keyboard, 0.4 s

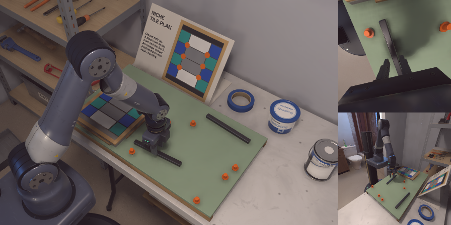R -44 1097 771, 0 100 0, 51 0 86, 30. Base. Camera 1917, 0 76 65, 100 0 0

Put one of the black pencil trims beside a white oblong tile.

> f18
